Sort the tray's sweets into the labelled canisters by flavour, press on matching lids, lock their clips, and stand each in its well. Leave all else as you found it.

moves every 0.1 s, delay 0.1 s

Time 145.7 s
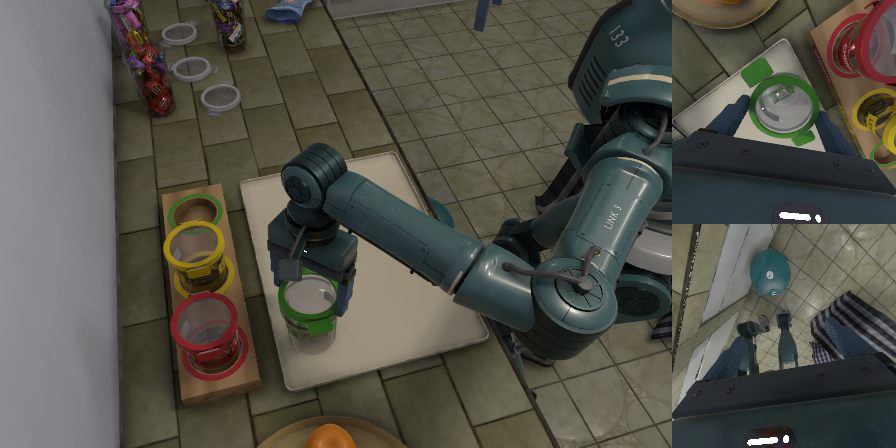C550 R581648517499600501548500588110e640604561 L490665353494599488413500549092e558620322

L499504500507500496500
L500504500508500496500
L500503500507500497500
L500502500504500498500
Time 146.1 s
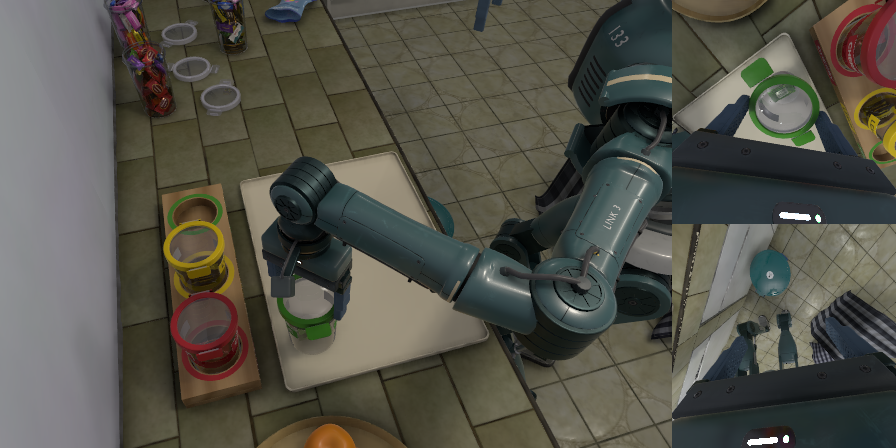C550 R581648517499600501548500588110e640604561 L490667353499600499413500549092e558620322

hold
hold
hold
L500503500
L501506500
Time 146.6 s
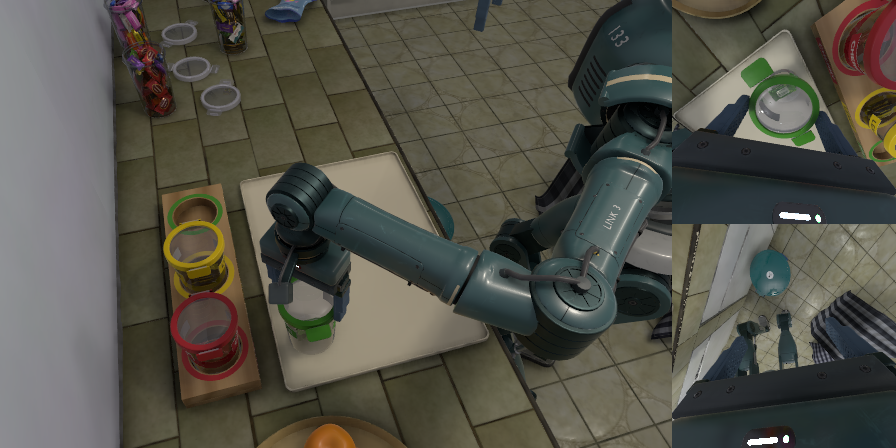C550 R581648517499600501548500588110e640604561 L490667353500600500413500549092e558620322

L501508500
L500510500
hold
hold
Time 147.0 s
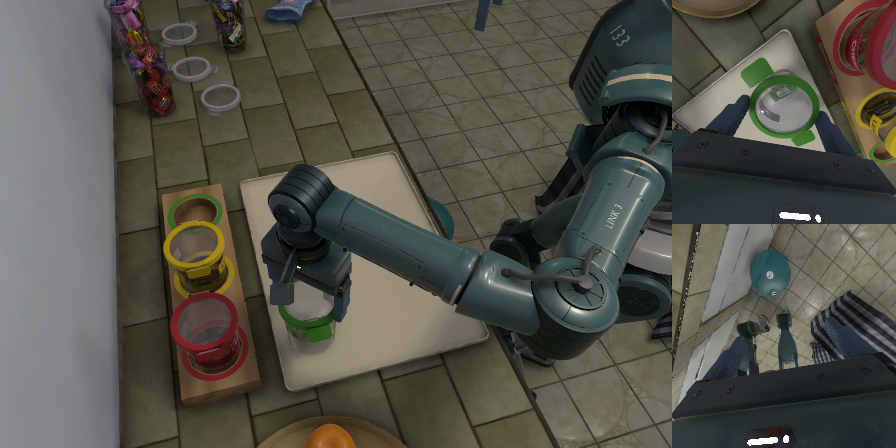C550 R581648517499600501548500588110e640604561 L490668353499600500413500549092e558620322

L500505500
L500501500
hold
hold
hold
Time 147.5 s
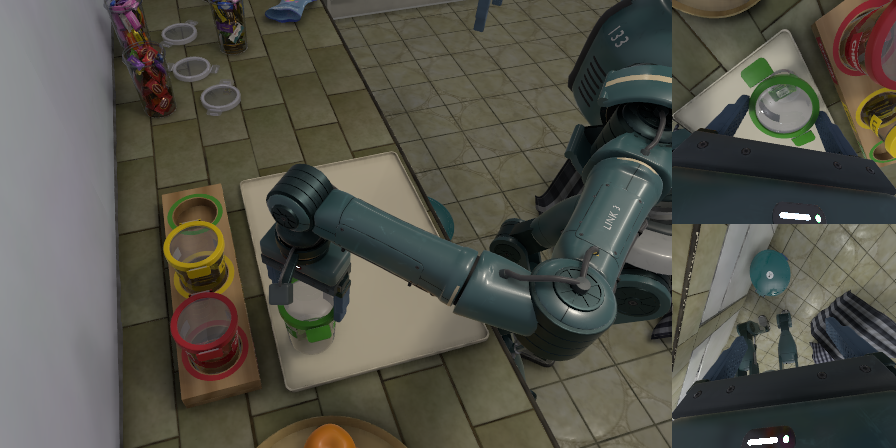C550 R581648517499600501548500588110e640604561 L490667353500600500413500549092e558621322

L500501500
L500501500500500499518
hold
L500500500
hold
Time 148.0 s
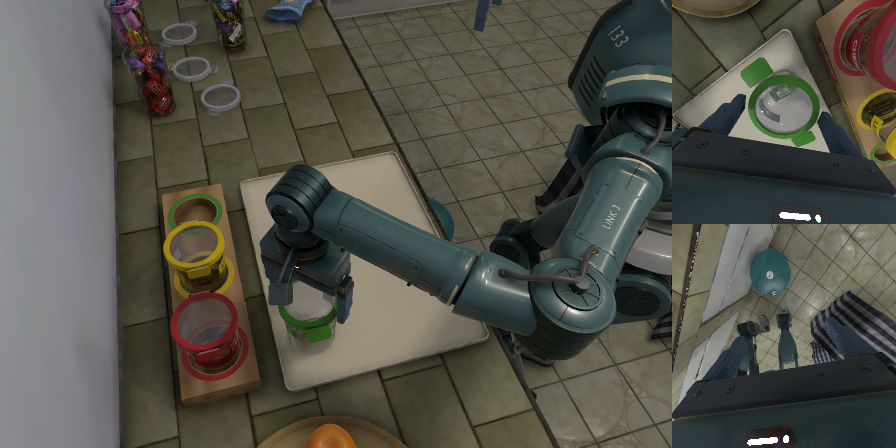C550 R581648517499600501548500588110e640604561 L490668353501600500413501549110e557620322

L500498500501501501500
L501491500500506501500
L502484500499512501500
L501487500497514504500
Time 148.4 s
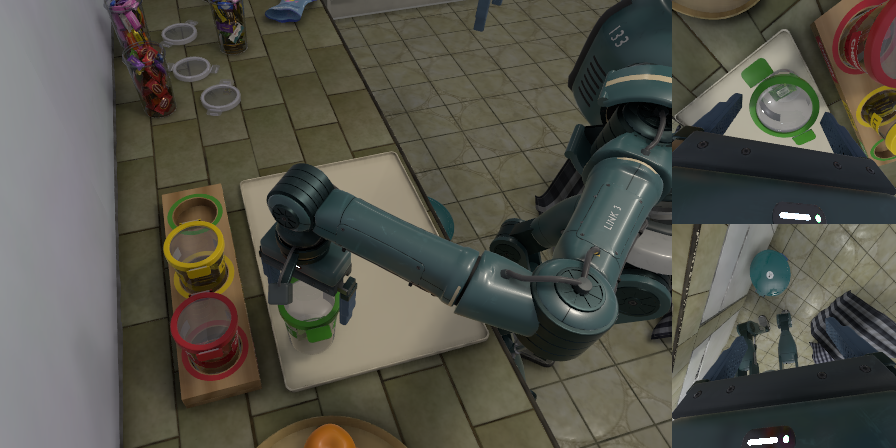C550 R581648517499600501548500588110e640604561 L490665353499600500416500554110e558620321

L500495499494514507500
L499499499493514509500
L499500499494515509500
L499499499494515509500
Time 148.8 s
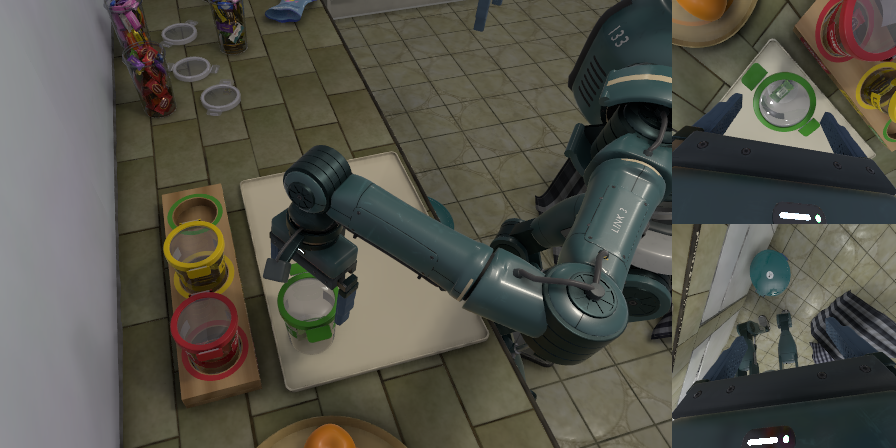C550 R581648517499600501548500588110e640604561 L490662353488599492430497571110e562621319

L499499499493514509500
L499499500493514510500
L499499500494514510500
L499499500494514509500
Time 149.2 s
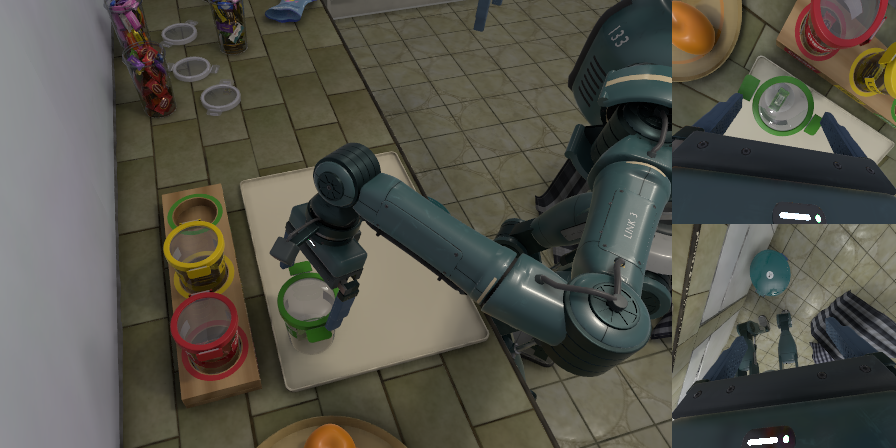C550 R581648517499600501548500588110e640604561 L490662353471595487448496585110e567621316

L499499500493514509500
L499499500493514509500
L499499500494514508500
L500499500497509505500
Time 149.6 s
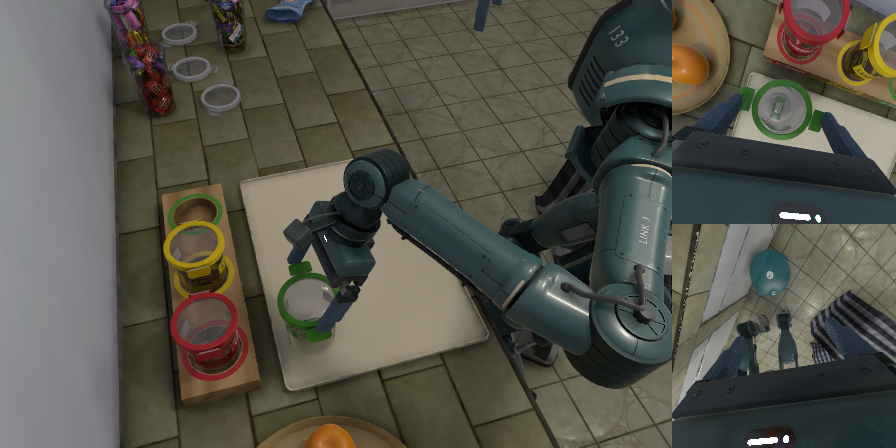C550 R581648517499600501548500588110e640604561 L489662353455588485468499595110e573622314

L500500500
hold
hold
L501506500
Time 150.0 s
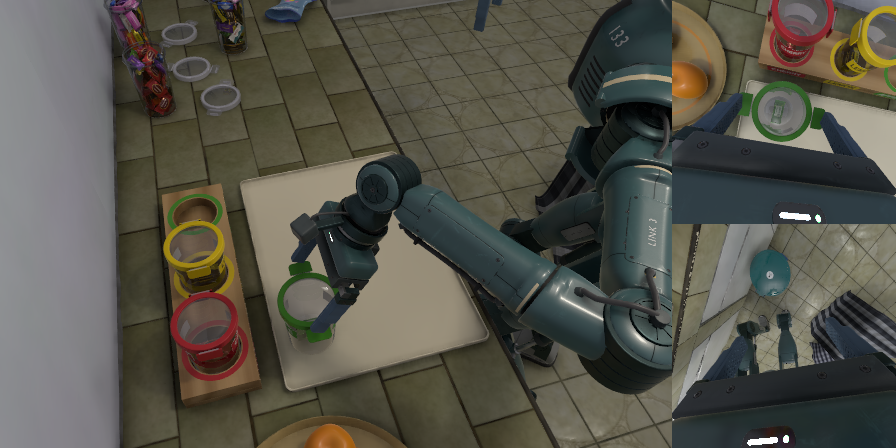C550 R581648517499600501548500588110e640604561 L489661353452587486473500596110e574622313

L501512500500499500500
L501514500e502503501
L500512500
L500512500
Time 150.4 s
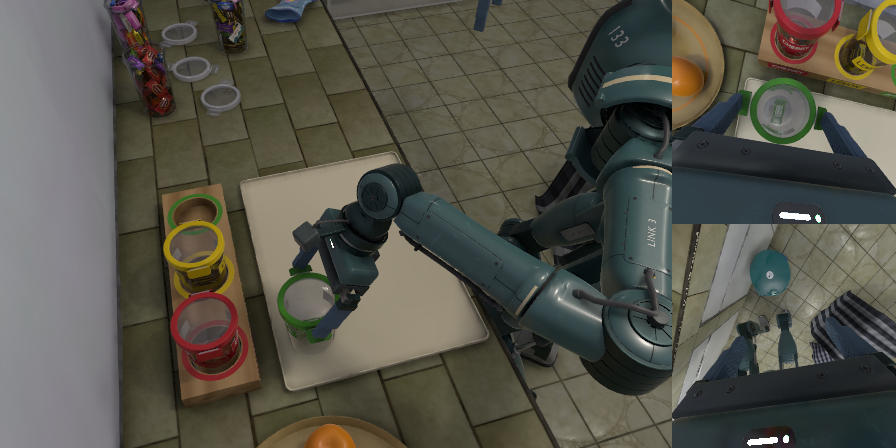C550 R581648517499600501548500588110e640605561 L490666353452587486472500596110e574623313

L500512499
L500511499
L500510500
L500508500
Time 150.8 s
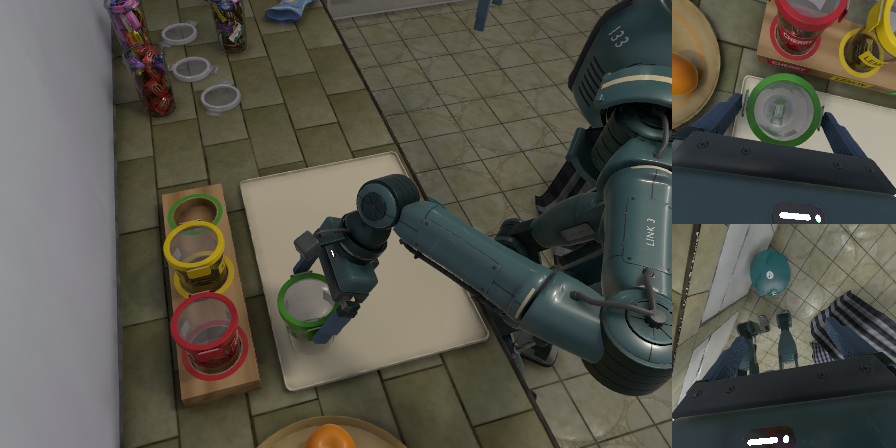C550 R581648517499600501548500588110e640605561 L489671353452587486472500596110e574622313

hold
hold
hold
hold
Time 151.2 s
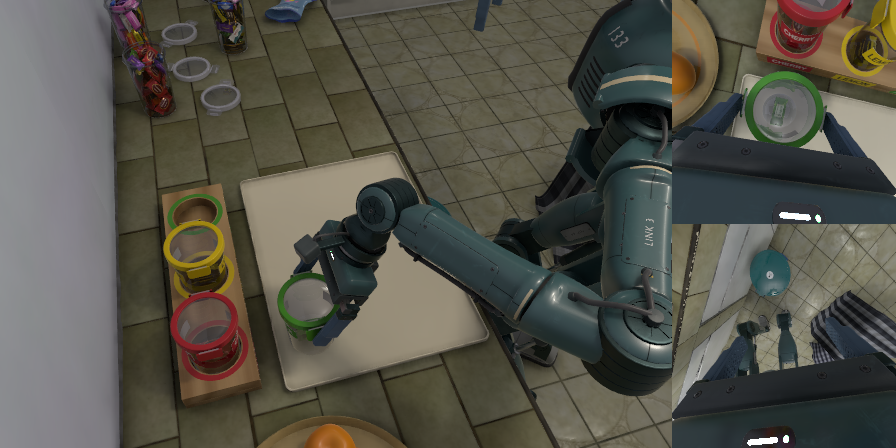C550 R581648517499600501548500588110e640605561 L489671353452587486472500596110e574622313

L500501500500500500490
L500501500500500500490
L500500499500500500490
L500499499500500500490
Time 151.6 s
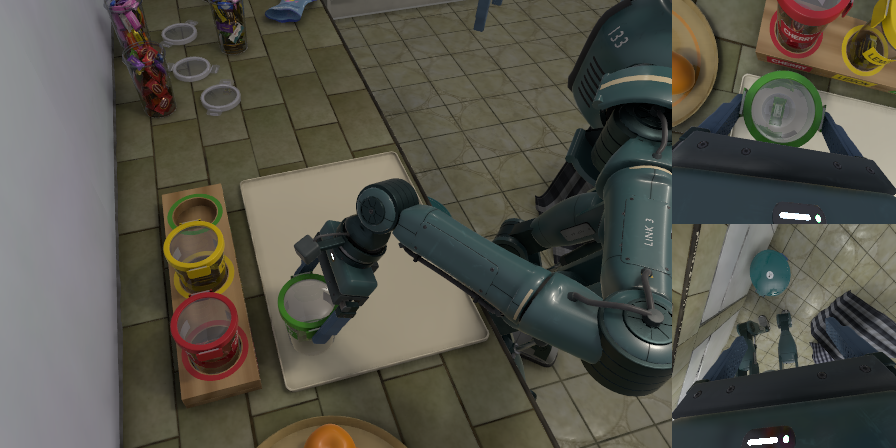C550 R581648517499600501548500588110e640605561 L490672353452587486472500596099e574622313

L500500500500500500490
L500500500500500500490
L500499500500500500490
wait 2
L500487501
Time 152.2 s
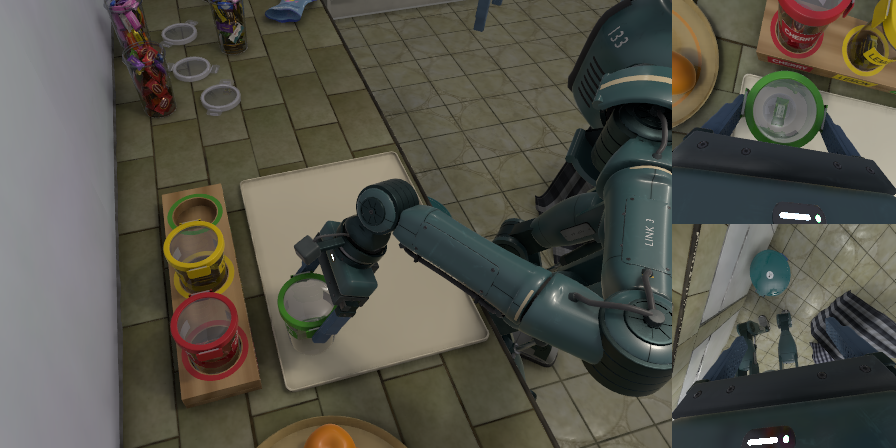C550 R581648517499600501548500588110e640605561 L490671353452587486472500596098e574622313

L500473501
L500460500
L498452500
L495450505
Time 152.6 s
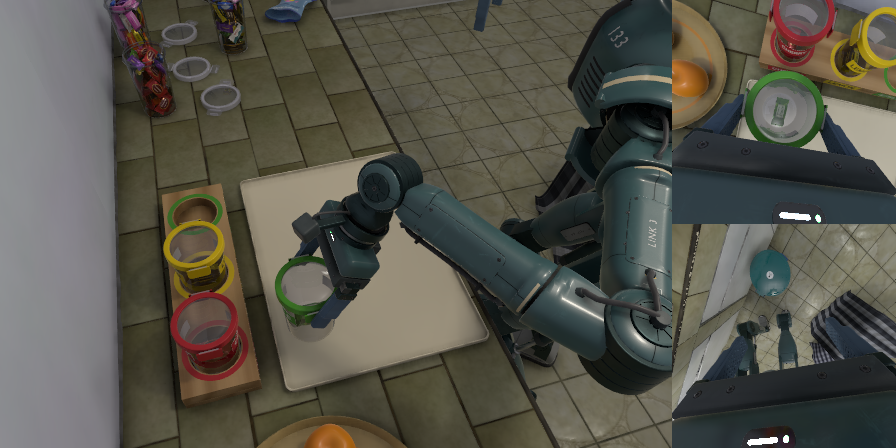C550 R581648517499600501548500588110e640605561 L489655353452587486472500596098e573622314

L489453512
L479465521
L471478530
L466490535e459490528
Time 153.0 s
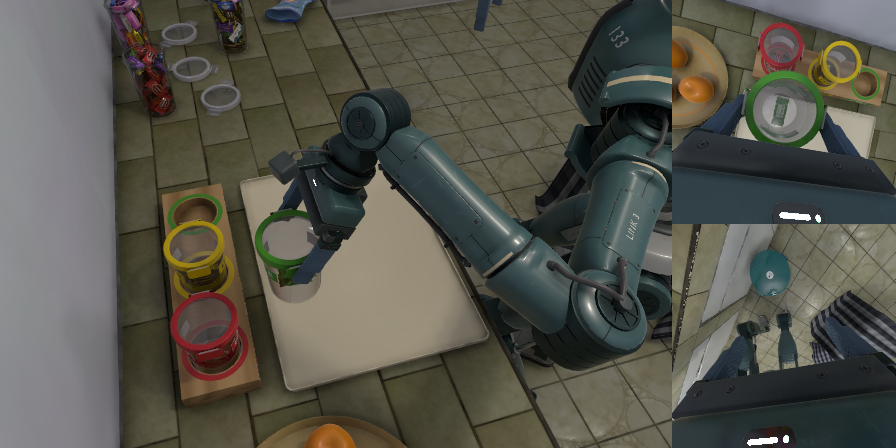C550 R581648517499600501548500588110e640605561 L481640361453587486472500596098e558619321

L465497537e463489530
L464500538e465490532
L464500538e467490535
L465500538e469493537
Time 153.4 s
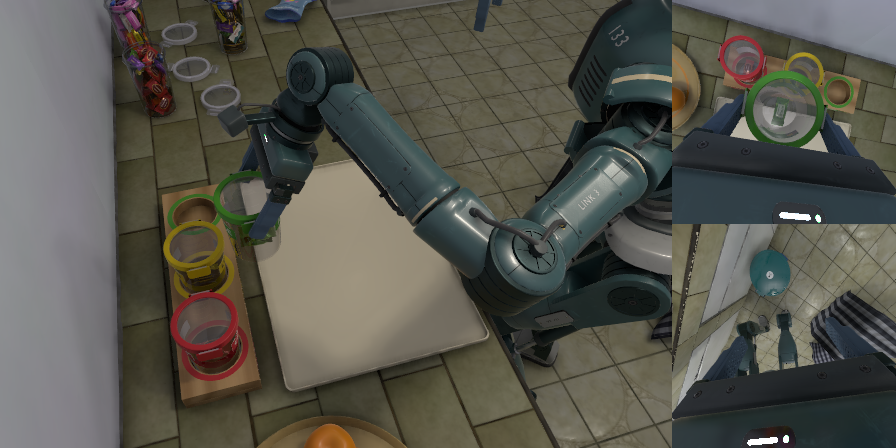C550 R581648517499600501548500588110e640604561 L466639378453587486472500596098e542615335

L464499537e471495540
L464501537e474492543
L464501537e477492546
L464501537e479496549
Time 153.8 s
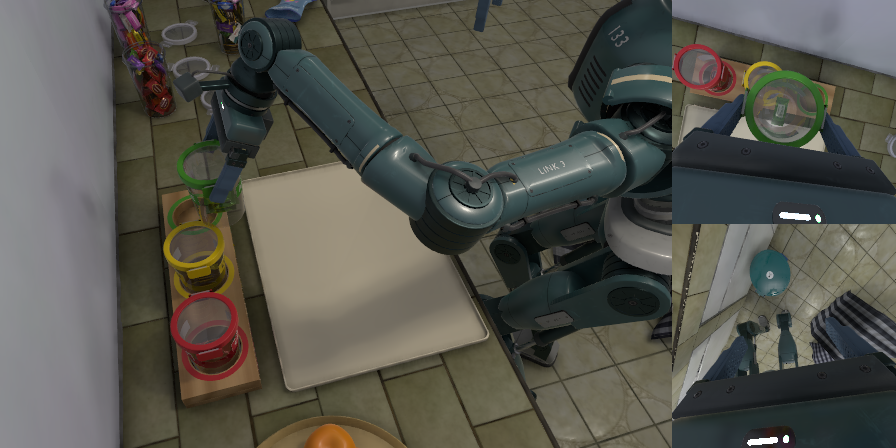C550 R581648517499600501548500588110e640605561 L450639394453587486472500596098e531612355

L465505536e482497552
L469517532
L474529527
L483538516
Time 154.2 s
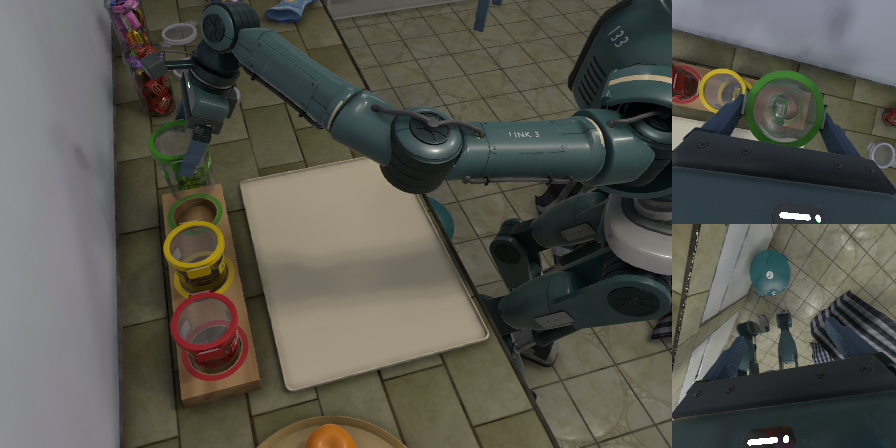C550 R581648517499600501548500588110e640605561 L437646408453587486472500596098e524613376

L492540506
L497532500
L499522499
L500511500
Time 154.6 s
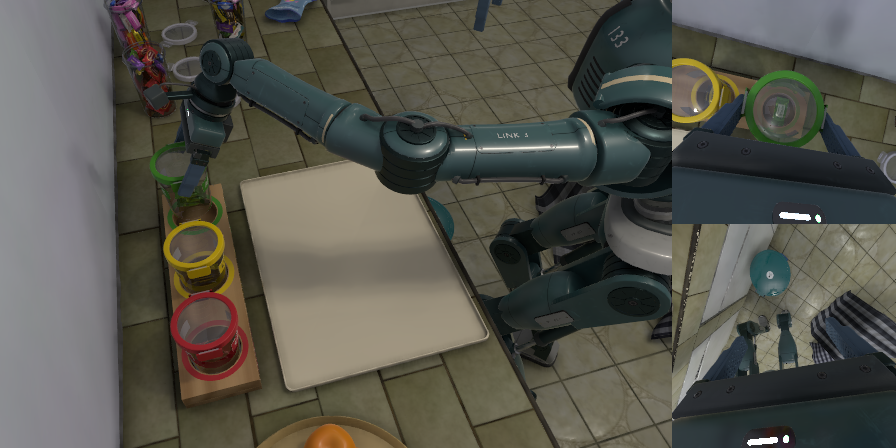C550 R581648517499600501548500588110e640604561 L435660410452587486472500596098e524619377

hold
hold
hold
L500501499
L500503499
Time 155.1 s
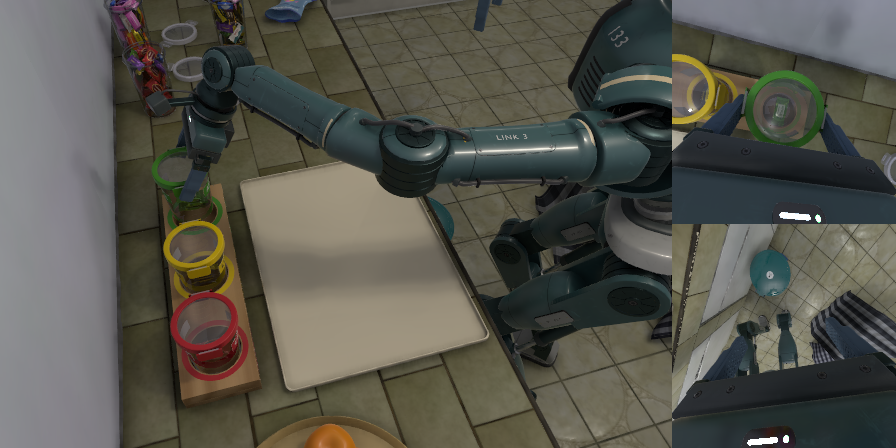C550 R581648517499600501548500588110e640605561 L435661410452587486472500596098e524619377

L501505499
L501505500
L500505500
L500505500
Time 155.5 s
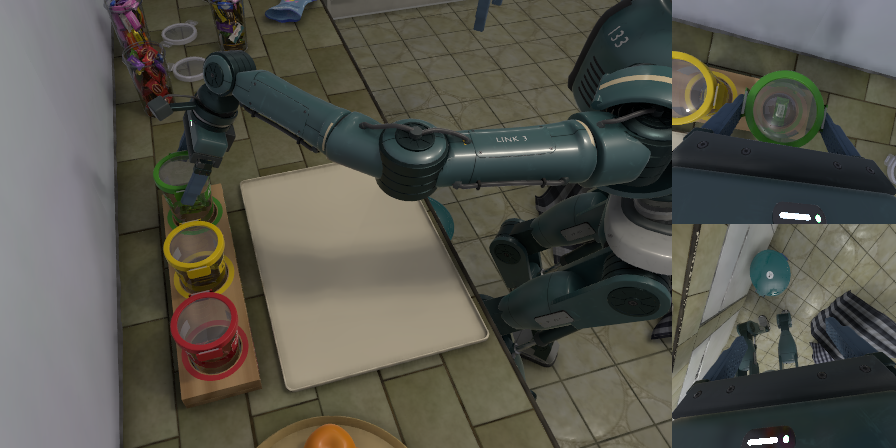C550 R581648517499600501548500588110e640605561 L435663410452587486472500596098e524620376

L500505500
L500505500
L500505500
L500505500
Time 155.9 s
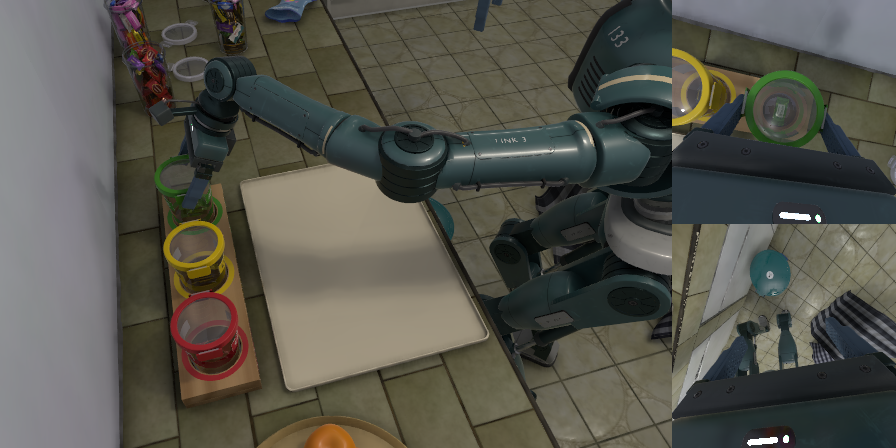C550 R581648517499600501548500588110e640605561 L435665410452587486472500596098e524621376

L500505500
L500505500
L500504500
L500504500
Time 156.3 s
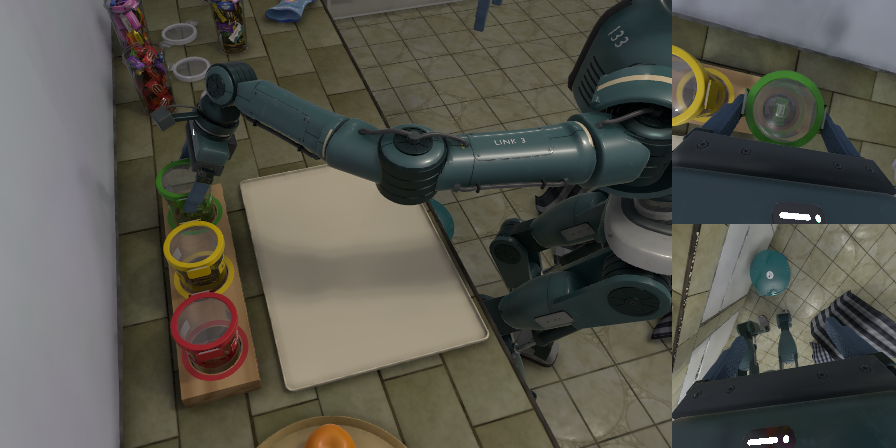C550 R581648517499600501548500588110e640605561 L435668410452587486472500596098e524622376

L500505500
L501506500
L501505500
L500500500
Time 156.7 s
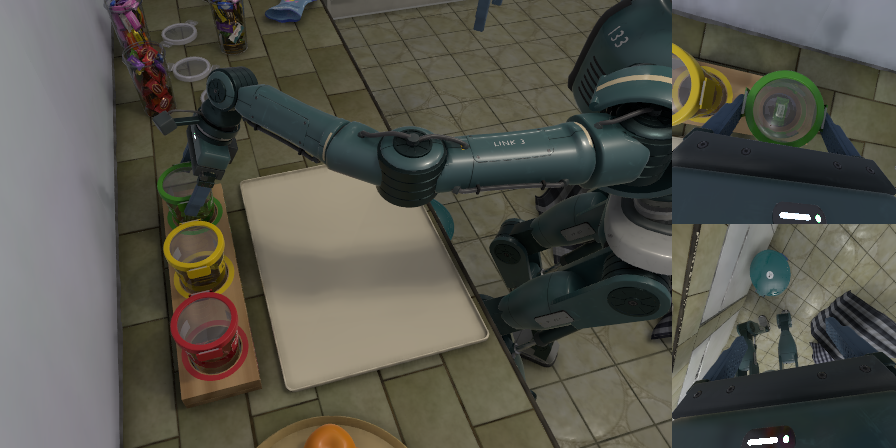C550 R581648517499600501548500588110e640604561 L435669410452587486472500596098e524623376

hold
L500500500
hold
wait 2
L500500500500500500512
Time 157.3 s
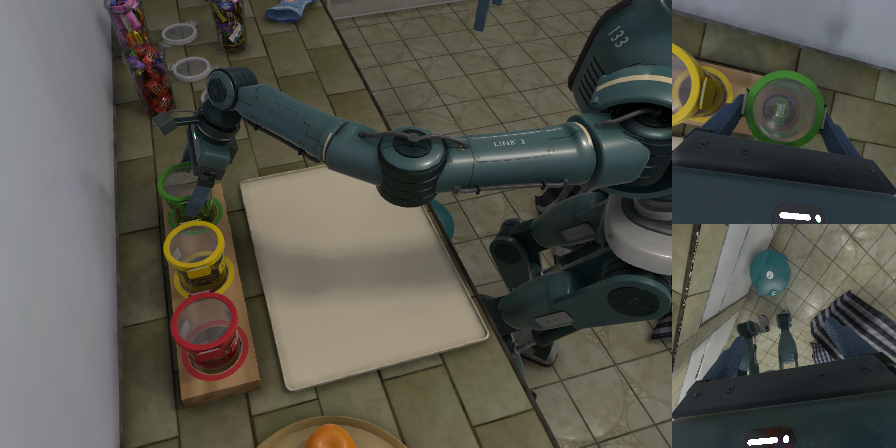C550 R581648517499600501548500588110e640605561 L435669410452587486472500596098e524623376

hold
hold
hold
hold
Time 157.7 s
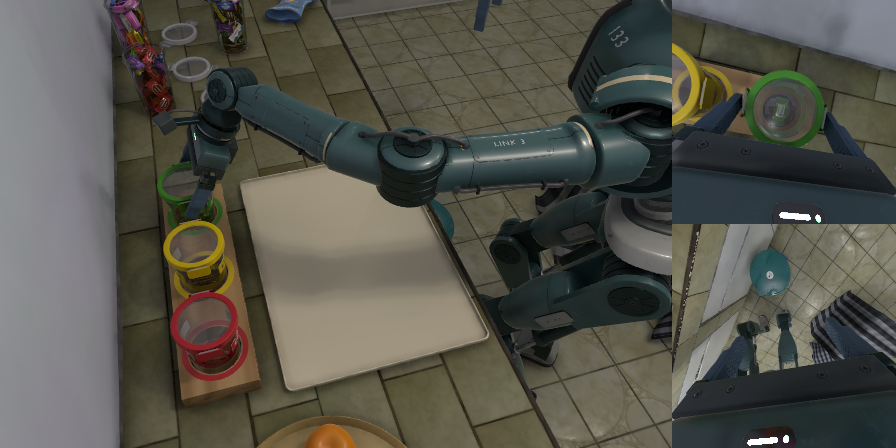C550 R581648517499600501548500588110e640605561 L435669410452587486472500596110e524623376

L501493500
L503482500
L510471502500500499500
L519465506501500497500
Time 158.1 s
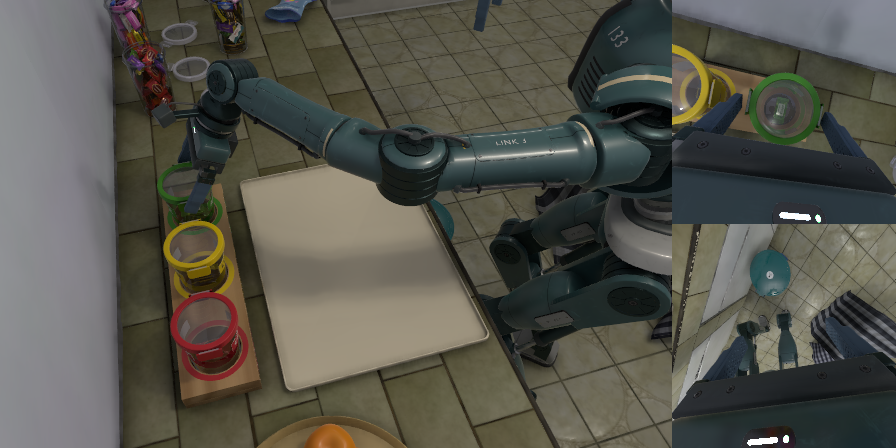C550 R581648517499600501548500588110e640605561 L437662410453587486472500596110e524620375

L530468508501500494500
L539475510502500492500
L544480511503500491500
L545482511503501491500
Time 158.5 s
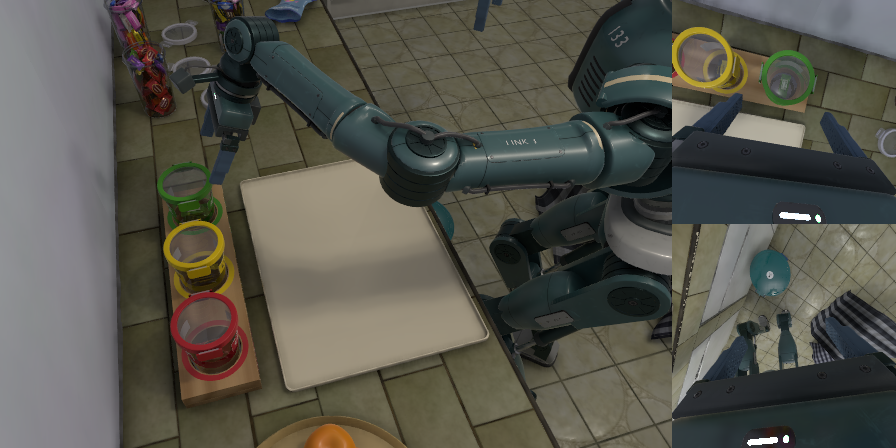C550 R581648517499600501548500588110e640605561 L453650414461592489473500596110e526615368

L543484511502501491500
L539485510502500491500
L532488509502500492500
L523491506501500495500
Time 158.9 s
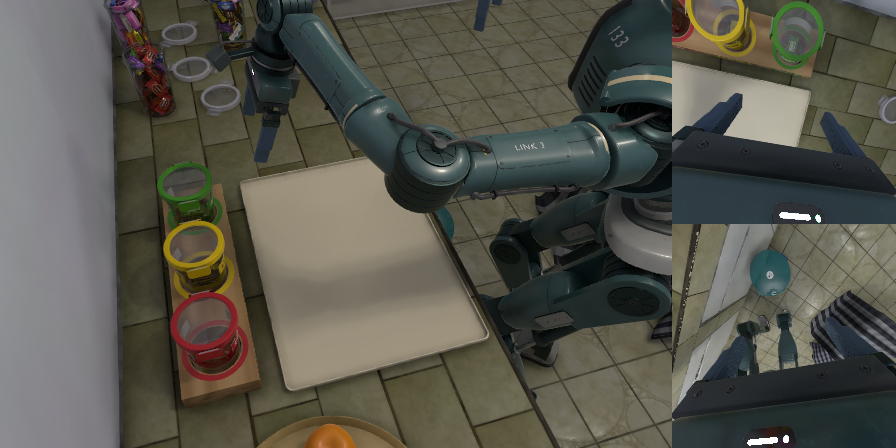C550 R581648517499600501548500588110e640605561 L469644419472596493474500596110e527612365

L514495503500500497500
hold
hold
hold
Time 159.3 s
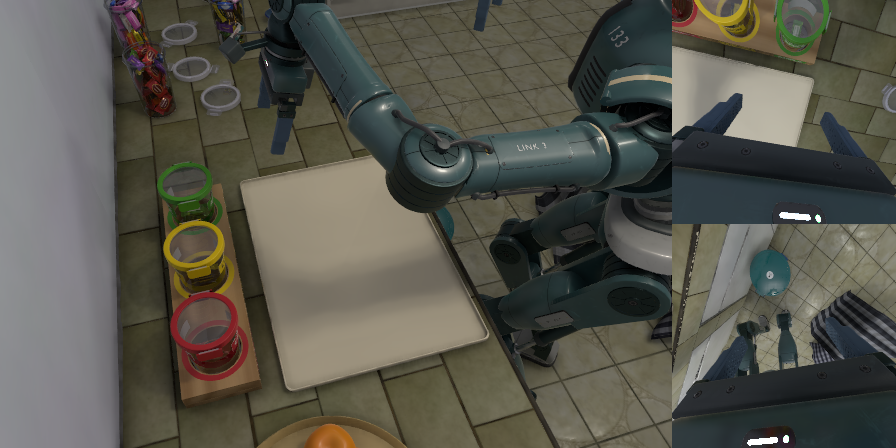C550 R581648517499600501548500588110e640605561 L473643419475596493474501596110e527612364

hold
hold
hold
hold
